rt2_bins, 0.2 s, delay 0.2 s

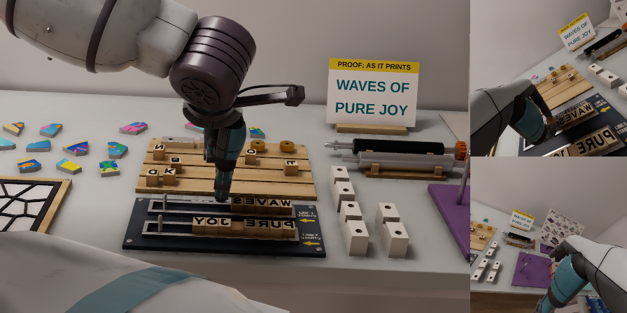R 774 -385 312, 0 0 -100, 100 0 0, 119, tips 21 -14 152, 30 130 154, 6 130 155. L 771 27 58, 1 0 -100, -90 -43 -1, 6, tips 21 -39 153, 24 -76 155, 9 -55 79. Camera 26 -273 502, 84 32 -45, 37 -93 5

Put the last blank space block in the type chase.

0 128 128 128 128 128 128 0 128 128 128 128 128 128 128 128 128 128 128 128 128 128 128 255 128 128 128 128 128 128 128 128 128
